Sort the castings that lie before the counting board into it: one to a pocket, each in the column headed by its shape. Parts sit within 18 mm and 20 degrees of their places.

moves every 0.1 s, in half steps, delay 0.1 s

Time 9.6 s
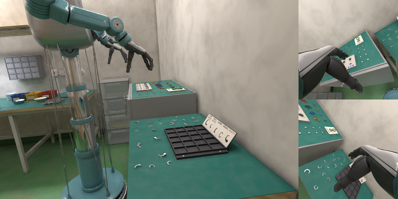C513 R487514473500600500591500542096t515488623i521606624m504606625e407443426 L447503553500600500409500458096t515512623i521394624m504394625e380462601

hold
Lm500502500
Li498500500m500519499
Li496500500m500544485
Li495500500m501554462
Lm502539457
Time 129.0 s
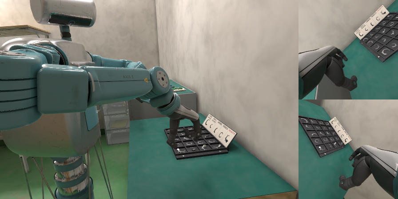C513 R523564370500600500590500543039t516509615i515584616m506544574e452505306 L512564486500600500400500491040t515491615i515416616m506457574e460513553

done
